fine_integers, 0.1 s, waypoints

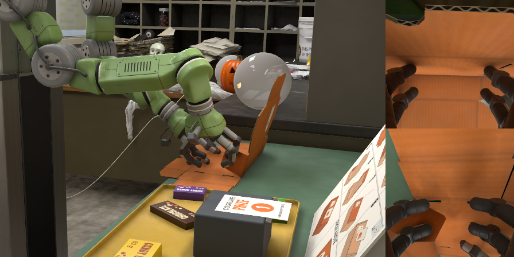R 481 -40 33, 14 34 -93, -99 4 -14, 48, tips 18 -32 131, 18 32 130, -18 32 130, -18 -32 131. L 443 94 30, 82 1 -57, -1 100 -1, 92, tips 18 54 147, 18 -54 147, -18 -54 146, -18 55 147. Base. Camera 798 -1127 369, -32 92 -22, 94 33 3
48117,-3974,3317,-19529,19866,2074,4774,1794,-3179,13075,1842,3196,13040,-1842,3194,13040,-1842,-3184,13066,44281,9441,2978,-144,21738,2,9198,1843,5410,14660,1842,-5389,14673,-1842,-5411,14618,-1842,5452,14712,0,0,0

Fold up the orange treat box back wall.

48214,-9132,4030,-19539,19838,2135,4789,1793,-3179,13067,1842,3211,13026,-1842,3211,13026,-1842,-3211,13026,44945,9627,3642,-202,22773,107,9972,2007,5519,14682,1842,-6090,14573,-1842,-5454,14598,-1842,5383,14709,20,5,2
